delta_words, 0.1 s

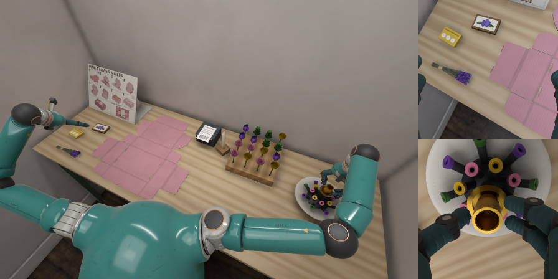R 497 751 364, -1 100 1, 59 1 -81, 34, tips 0 -27 145, 12 24 146, -12 25 146. L -645 596 611, -17 77 62, 97 23 -2, 126, tips 0 75 145, 12 -74 147, -12 -74 147. Base. Camera 898, -1 76 64, 100 2 0

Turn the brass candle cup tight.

R away 1 ccw 30 open 1t500501500i500502500m500500500 L right 0 B500500500
